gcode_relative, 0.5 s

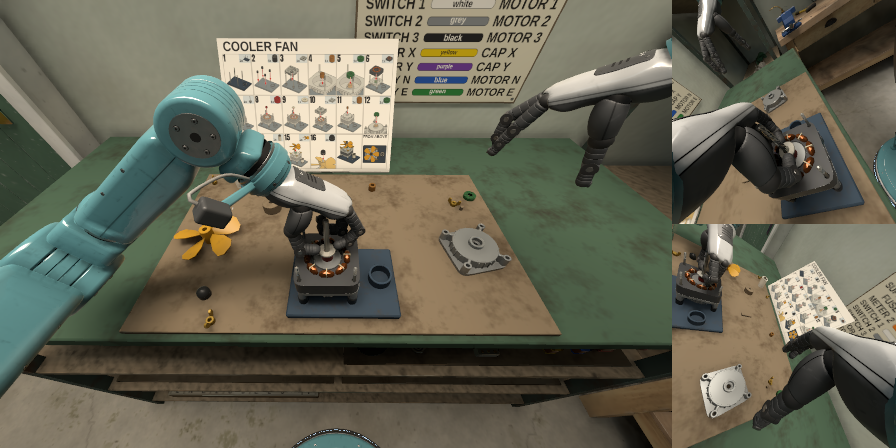R 498 -286 201, 0 0 -100, 71 71 0, 96, tips 15 -10 124, 24 104 125, 7 104 125. L 414 13 100, -15 -4 -99, -26 97 0, 10, tips 18 -29 107, 18 -63 107, 6 -45 64. Base. Head 0 48. Camera 200 0 399, 67 0 -74, 0 -100 0

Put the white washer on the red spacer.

T2 G91 G1 X-0.1 Y0.0 Z-2.1 A0.0 B0.0 C0.0 S8.6
T2 M100 (thumb) 0.7 1.5 2.0
T2 M100 (index) -0.7 -4.5 2.2
